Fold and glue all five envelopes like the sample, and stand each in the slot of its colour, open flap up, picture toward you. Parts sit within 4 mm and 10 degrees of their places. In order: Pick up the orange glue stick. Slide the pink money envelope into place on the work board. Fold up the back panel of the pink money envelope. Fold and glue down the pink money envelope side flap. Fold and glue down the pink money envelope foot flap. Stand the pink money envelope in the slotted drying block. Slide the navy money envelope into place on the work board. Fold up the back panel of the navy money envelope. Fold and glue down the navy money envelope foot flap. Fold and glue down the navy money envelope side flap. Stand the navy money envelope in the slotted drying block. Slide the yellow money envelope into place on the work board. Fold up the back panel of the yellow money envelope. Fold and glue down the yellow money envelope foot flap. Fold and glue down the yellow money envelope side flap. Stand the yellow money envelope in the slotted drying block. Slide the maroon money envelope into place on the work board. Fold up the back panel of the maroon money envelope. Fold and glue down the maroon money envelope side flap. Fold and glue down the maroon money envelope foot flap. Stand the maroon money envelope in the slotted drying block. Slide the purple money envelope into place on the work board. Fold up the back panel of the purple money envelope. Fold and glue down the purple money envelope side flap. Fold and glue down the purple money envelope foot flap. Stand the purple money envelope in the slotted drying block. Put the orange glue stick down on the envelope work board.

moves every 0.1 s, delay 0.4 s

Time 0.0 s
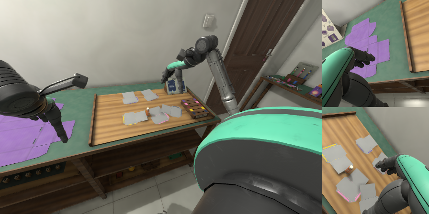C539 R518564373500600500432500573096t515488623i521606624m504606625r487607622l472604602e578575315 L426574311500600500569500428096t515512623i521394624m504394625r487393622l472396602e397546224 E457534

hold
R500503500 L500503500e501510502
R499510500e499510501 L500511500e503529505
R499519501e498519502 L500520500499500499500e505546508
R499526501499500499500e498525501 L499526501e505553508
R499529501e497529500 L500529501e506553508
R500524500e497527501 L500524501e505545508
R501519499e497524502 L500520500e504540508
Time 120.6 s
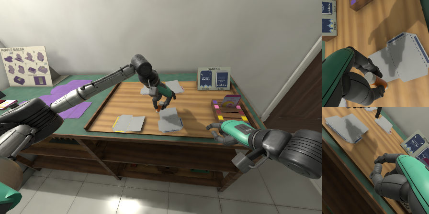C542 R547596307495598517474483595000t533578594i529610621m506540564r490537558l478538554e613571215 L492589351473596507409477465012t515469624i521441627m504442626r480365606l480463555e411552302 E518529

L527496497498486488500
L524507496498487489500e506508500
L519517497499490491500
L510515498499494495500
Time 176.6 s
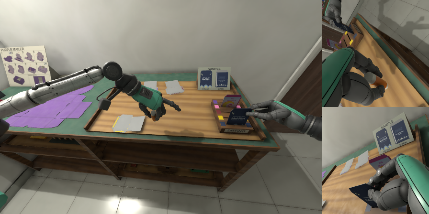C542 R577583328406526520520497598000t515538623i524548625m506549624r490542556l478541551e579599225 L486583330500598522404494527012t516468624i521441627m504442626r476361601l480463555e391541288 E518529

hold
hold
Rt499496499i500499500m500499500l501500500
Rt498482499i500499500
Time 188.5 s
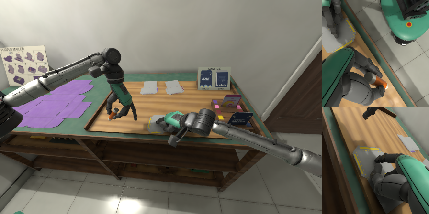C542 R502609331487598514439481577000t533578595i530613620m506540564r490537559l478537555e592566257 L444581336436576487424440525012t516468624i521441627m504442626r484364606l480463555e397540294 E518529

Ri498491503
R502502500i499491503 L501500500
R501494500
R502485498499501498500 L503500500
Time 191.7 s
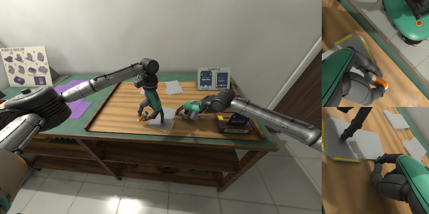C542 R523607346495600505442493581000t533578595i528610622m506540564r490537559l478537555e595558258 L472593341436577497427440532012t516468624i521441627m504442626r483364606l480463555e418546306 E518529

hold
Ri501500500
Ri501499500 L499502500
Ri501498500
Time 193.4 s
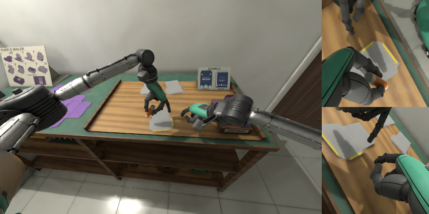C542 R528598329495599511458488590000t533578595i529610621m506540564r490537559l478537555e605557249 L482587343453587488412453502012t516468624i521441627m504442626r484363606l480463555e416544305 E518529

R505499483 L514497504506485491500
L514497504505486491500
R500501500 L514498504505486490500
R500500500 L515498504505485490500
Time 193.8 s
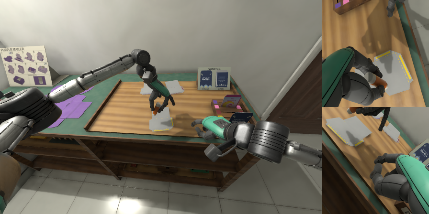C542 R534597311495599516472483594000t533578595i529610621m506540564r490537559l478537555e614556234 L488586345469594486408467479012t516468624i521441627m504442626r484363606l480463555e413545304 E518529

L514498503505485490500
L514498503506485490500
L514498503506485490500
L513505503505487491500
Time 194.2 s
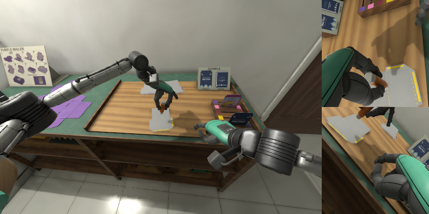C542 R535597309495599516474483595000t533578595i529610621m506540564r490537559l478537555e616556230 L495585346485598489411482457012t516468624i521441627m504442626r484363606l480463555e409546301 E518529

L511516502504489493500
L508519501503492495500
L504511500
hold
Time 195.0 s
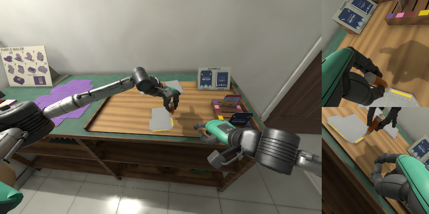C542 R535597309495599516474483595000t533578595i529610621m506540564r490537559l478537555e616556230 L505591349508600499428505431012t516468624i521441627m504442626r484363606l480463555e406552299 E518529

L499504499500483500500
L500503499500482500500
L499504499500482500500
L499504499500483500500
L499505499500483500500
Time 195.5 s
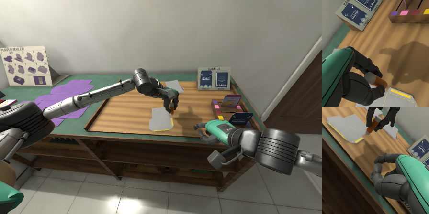C542 R535597309495599516474483595000t533578595i529610621m506540564r490537559l478537555e616556230 L505592349508600500435505424012t516468624i521441627m504442626r484363606l480463555e406552299 E518529

L500504499500483500500
L500504499500483500500
L500505498500484501500
L499508499499490501500
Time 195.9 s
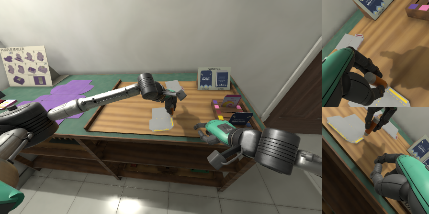C542 R535597309495599516474483595000t533578595i529610621m506540564r490537559l478537555e616556230 L504593349508600502457505410012t516468624i521441627m504442626r484363606l480463555e408553299 E518529

L499510499e502501501
L500507500500499500500
hold
hold
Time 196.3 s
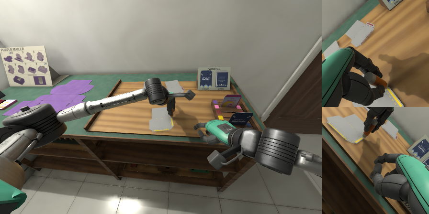C542 R535597309495599516474483595000t533578595i529610621m506540564r490537559l478537555e616556230 L504595349508600503481505402012t516468624i521441627m504442626r484363606l480463555e413556301 E518529

hold
L500503498500502500500
L500503496500504500500
L500503495499504500500
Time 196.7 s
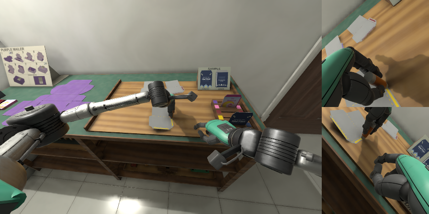C542 R535596309495599516474483595000t533578595i529610621m506540564r490537559l478537555e616556231 L504597349507600504485505401012t516468624i521441627m504443626r484363606l480463555e413556301 E518529

L500504494499504500500
L500503494500504500500
L500503494500504501500
L500503495499504501500
L500503495499504500500
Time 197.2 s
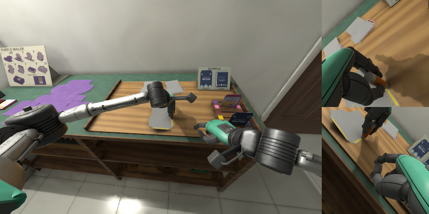C542 R535596309495599516474483595000t533578595i529610621m506540564r490537559l478537555e616556231 L504597348508600503481505402012t516468624i521441627m504443626r484363606l480463555e412556301 E518529

L500503494499504500500
L499503494499504500500
L499503494499504500500
L500503495500504500500
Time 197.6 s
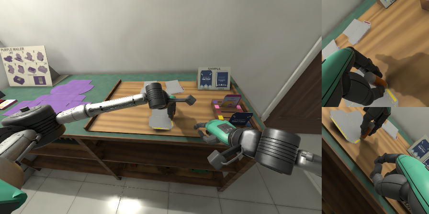C542 R535596309495599516474483595000t533578595i529610621m506540564r490537559l478537555e616556231 L504597346508600503476505403012t516468624i521441627m504443626r484363606l480463555e411556300 E518529

L500503494500504501500
L500503494499504501500
L500503494499504500500
L500503495500504500500
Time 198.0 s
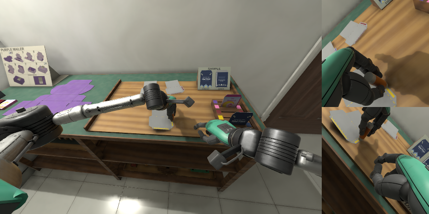C542 R535596309495599516474483595000t533578595i529610621m506540564r490537559l478537555e616556231 L504597344508600502471505404012t516468624i521441627m504442626r484363606l480463555e409556299 E518529

L500503494500504500500
L500503494499504500500
L500503494499504500500
L500503494499504500500
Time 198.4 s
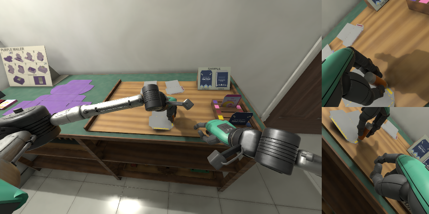C542 R535596309495599516474483595000t533578595i529610621m506540564r490537559l478537555e616556231 L504597342508600502466505406012t516468624i521441627m504443625r484363606l480463555e408555299 E518529

L500503495499504501500
L500503495500504501500
L500503494500504500500
L499502494499504500500
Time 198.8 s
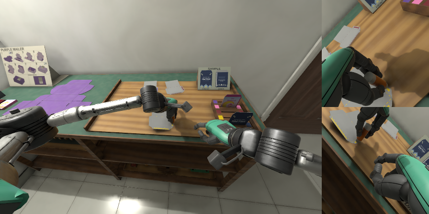C542 R535596309495599516474483595000t533578595i529610621m506540564r490537559l478537555e616556231 L505597340508600502461505408012t516468624i521441627m504443625r484363606l480463555e407555298 E518529

L499497496
L500493498500502500500
L499492498500507500500
L496495496500513500500
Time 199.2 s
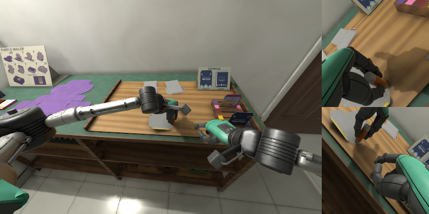C542 R535596309495599516474483595000t533578595i529610621m506540564r490537559l478537555e616556231 L505597338508600502456505410012t516468624i521441627m504443626r484363606l480463555e406555297 E518529

L495497495500516500500
L495498495500516499500
L495499495500516499500e489491493
L495499495500516500500
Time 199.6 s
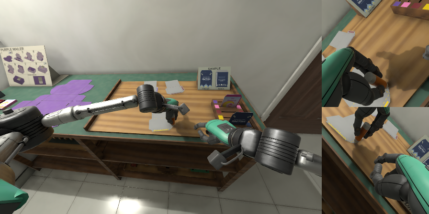C542 R535596309495599516474483595000t533578595i529610621m506540564r490537559l478537555e616556230 L504595336508600500451504413012t516468624i521441627m504442626r484363606l480463555e405554297 E518529

L495498495500516500500
L495500494500516500500
L496499495500516499500
L496499496500515500500
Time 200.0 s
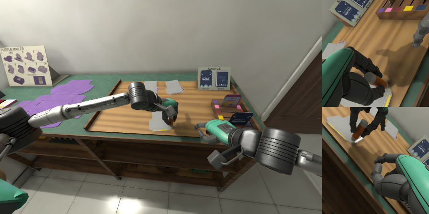C542 R535597309495599516474483595000t533578595i529610621m506540564r490537559l478537555e616556230 L502595334508600499432505427012t516468624i521441627m504442626r484363606l480463555e400551294 E518529

L497499497500509500500
hold
hold
L500500500499500500500
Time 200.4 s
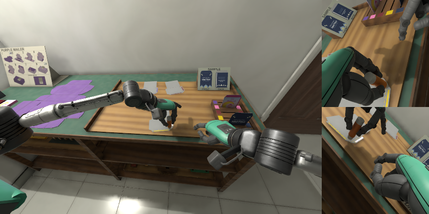C542 R535597309495599516474483595000t533578595i529610621m506540564r490537559l478537555e616556230 L501595332508600497417505445012t516468624i521441627m504442626r484363606l480463555e397549292 E518529

hold
hold
L500504499
L500509498501500500500
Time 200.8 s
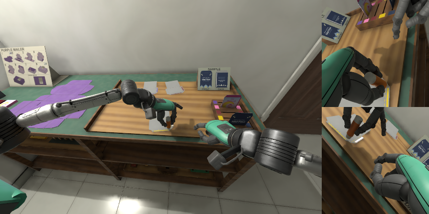C542 R535597309495599516474483595000t533578595i529610621m506540564r490537559l478537555e616556231 L500595331508600497413505452012t516468624i521441627m504442626r484363606l480463555e396549291 E518529

L500510498
L499507499
L498503500500502500500
L496502500500504501500
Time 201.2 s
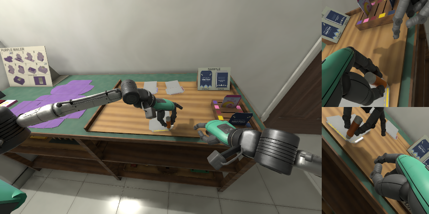C542 R535597309495599516474483595000t533578595i529610621m506540564r490537559l478537555e616556231 L500595331508600496413505452012t516468624i521441627m504442626r484363606l480463555e396549291 E518529

L494502500500505501500
L493503500500504500500
L494503499499504500500
L494502499499505501500
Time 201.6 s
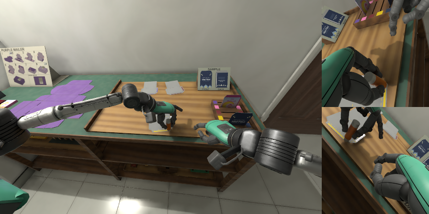C542 R535597309495599516474483595000t533578595i529610621m506540564r490537559l478537555e616556231 L500598331508600497412505453012t516468624i521441627m504442626r484363606l480463555e396550291 E518529

L494502500500505501500
L494502500500504500500
L494502500500504500500
L494502500500505501500
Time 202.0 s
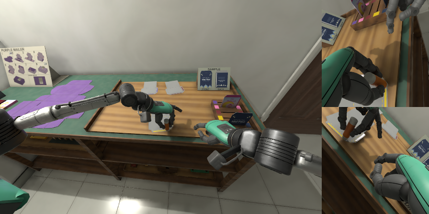C542 R535597309495599516474483595000t533578595i529610621m506540564r490537559l478537555e616556231 L498598331508600496409505458012t516468624i521441627m504442626r484363606l480463555e395549290 E518529

L494502500499505501500
L494502499499504500500
L494502499500504500500
L494502499500505500500
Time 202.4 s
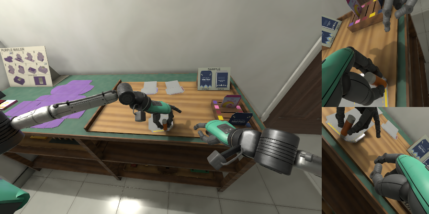C542 R535597309495599516474483595000t533578595i529610621m506540564r490537559l478537555e616556231 L496598330507600496407505465012t516468624i521441627m504442626r484363606l480463555e394549289 E518529

L494502500499505501500
L494502500499504501500
L495502500500504500500
L494502499500505500500
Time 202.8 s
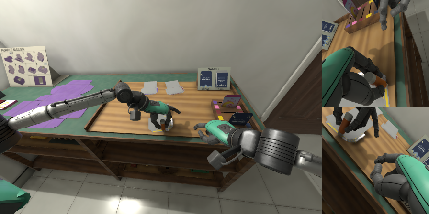C542 R535597309495599516474483595000t533578595i529610621m506540564r490537559l478537555e616556231 L494598330507600496405505471012t516468624i521441627m504442626r484363606l480463555e393549288 E518529

L494502499500505500500
L494502500500505501500
L494502500500504501500
L494502500499504500500
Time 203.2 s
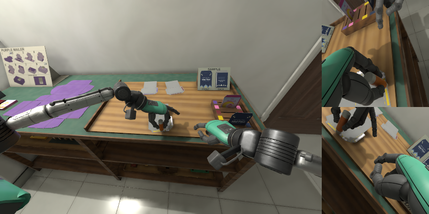C542 R535597309495599516474483595000t533578595i529610621m506540564r490537559l478537555e616556231 L492598330506600495403505477012t516468624i521441627m504442626r484363606l480463555e392548288 E518529

L494502500499505500500
L494503499500505500500
L495503499500505501500
L494502499499504501500
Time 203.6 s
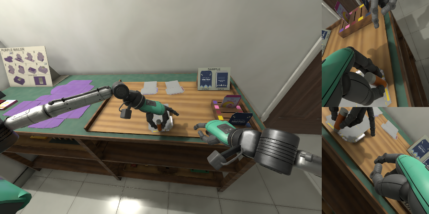C542 R535597309495599516474483595000t533578595i529610621m506540564r490537559l478537555e616556231 L490598330505600495401505484012t516468624i521441627m504442626r484363606l480463555e392548288 E518529

L494502500499504500500
L494502500500505500500
L494502500500505500500
L495502499500505500500
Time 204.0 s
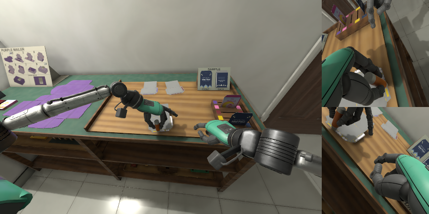C542 R535597309495599516474483595000t533578595i529610621m506540564r490537559l478537555e616556231 L487598330505600494401505491012t516468624i521441627m504442626r484363606l480463555e391548287 E518529

L494502499500504501500
L494502500500504501500
L494502500500505500500
L495501500499505500500
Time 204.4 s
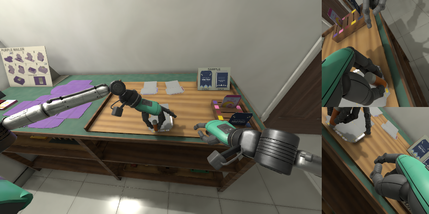C542 R535597309495599516474483595000t533578595i529610621m506540564r490537559l478537555e616556231 L485598330505600494400505497012t516468624i521441627m504442626r484363606l480463555e391548287 E518529

L496494500
R499500503 L498485500500501502500e499491502
R492500518499495502500 L496482499501501507500e502490505
R485500534497491504500 L492485498502502513500
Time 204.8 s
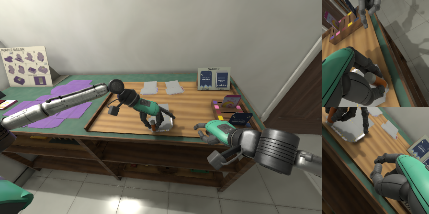C542 R535597309495599516474483595000t533578595i529610621m506540564r490537559l478537555e616556231 L483598330505600494400505503012t516468624i521441627m504442626r484363606l480463555e391548287 E518529

R482499543497489505500 L489488499503502516500
R481500545497488505500 L488489499503502517500
R481500544497488505500 L489491499503502518500
R481500544497488506500 L489494498503502518500
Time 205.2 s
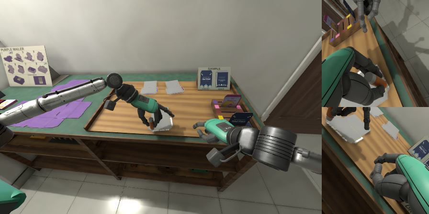C542 R534597312493599515471484594000t533578595i529610621m506540564r490537559l478537555e615556233 L481593329500600494400500506012t516468624i521441627m504442626r484363606l480463555e391545288 E518529

R482501545498488506500 L489498498503502517500
R482502545498488505500 L489500498503502517500
R481506544498489505500 L488501499503502517500
R482510543498489505500 L488501499503501517500
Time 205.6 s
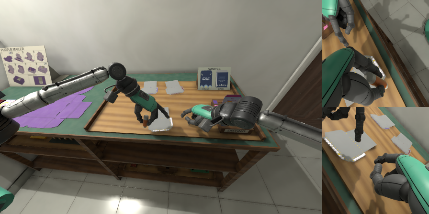C542 R525597330484599507457486589000t533578595i529610621m506540564r490537559l478537555e607556247 L476588329476597498403476509012t516468624i521441627m504442626r484363606l480463555e394543291 E518529

R484514539498490505500 L489501498503501516500
R485514536498491504500 L491501498503502514500
R489511526499493503500 L493501499502501511500
R494505512
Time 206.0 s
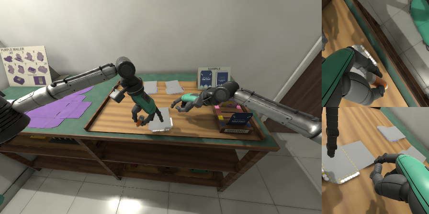C542 R517598348476597499443486581000t533578595i529610621m506540564r490537559l478537555e592557261 L470588329452588503413452509012t516468624i521441627m504442626r484363606l480463555e399542295 E518529

L499499499
hold
hold
hold
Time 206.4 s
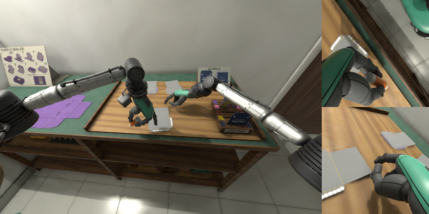C542 R511603362470595491433485573000t533578595i529610621m506540564r490537559l478537555e571558271 L465588328435576507424435508012t516468624i521441627m504442626r484363606l480463555e402542298 E518529

R498508499 L507510497507501499500
R497514498499500500500 L514519493513501498500
R498513496 L512520494511501498500
R499508495 L505515497
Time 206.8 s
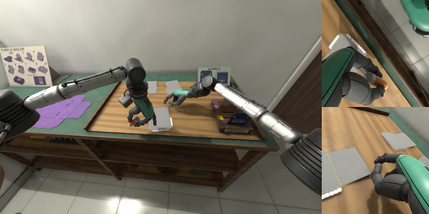C542 R510604363470595492433485572000t533578595i529610621m506540564r490537559l478537555e570558272 L465588328434575507425434508012t516468624i521441627m504442626r484363606l480463555e403542298 E518529

R500505494 L501509499
R500501493 Lr500500499
R501499494i499499500 Lr501497496
R501496494 Lr502495494
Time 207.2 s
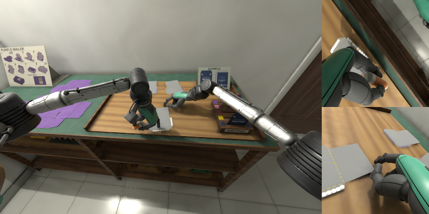C542 R509608362470595491433485572000t533578595i529610621m506540564r490537559l478537555e569560272 L469594327436575518424435501012t516468624i521441627m504442626r484363606l480463555e402544298 E518529

R501492493i499498501e512496498 Lr502494494
R500488492i500497501e514494497 Lr502493493
R500484489i501496502 Lr502493495e504499503
R500483486i501497501
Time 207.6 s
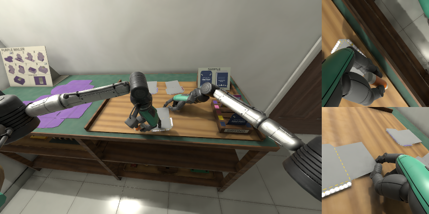C542 R510609360470595492433485573000t533578595i529611621m506540564r490537559l478537555e572562270 L470595327438576519422437499012t516468624i521441627m504442626r483366607l480463555e402545297 E518529

R501483483i501498501
R501485480
R501488477i501499500
R501493475
